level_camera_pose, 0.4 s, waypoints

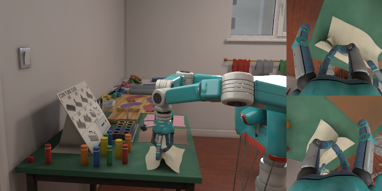R 99 405 1206, 1 100 0, 94 -1 -33, 0, tips 0 -10 120, 75 0 122, 0 1 118, -75 0 122. L 84 413 1022, 1 100 0, -95 1 33, 0, tips 0 10 120, 75 0 121, 0 -2 118, -75 0 122. Base. Camera 481, 0 19 98, 100 -1 0
R525601551501600500594499467000t500500500i500500500m500500500r500500500 L521603506501600500405501533000t500500500i500500500m500500500r500500500 B500500500

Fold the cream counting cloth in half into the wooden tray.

R524594552501600499594499466000t500527475m500466459 L521593505502600501405502532000t500485491i501500501m500520484 B499500500
